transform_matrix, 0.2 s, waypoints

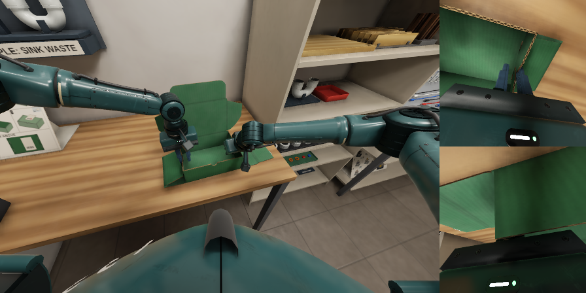R 531 -53 20, 51 18 -84, -31 95 2, 3. L 459 131 51, -1 -1 -100, -33 95 -1, 18. Base. Head 0 45. Camera 110 0 461, 71 0 -71, 1 -100 0
right matrix: -0.804 -0.305 0.510 0.531 -0.248 0.952 0.178 -0.053 -0.540 0.016 -0.842 0.020; gripper: 0.003
left matrix: -0.945 -0.326 -0.005 0.459 -0.326 0.945 -0.008 0.131 0.007 -0.006 -1.000 0.051; gripper: 0.018
base: 0.000 0.000 0.000
head: 0.006 0.785

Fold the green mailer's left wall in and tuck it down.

right matrix: -0.800 -0.304 0.518 0.531 -0.244 0.952 0.183 -0.055 -0.549 0.020 -0.836 0.012; gripper: 0.000
left matrix: -0.945 -0.326 0.010 0.458 -0.326 0.944 -0.052 0.136 0.008 -0.053 -0.999 0.091
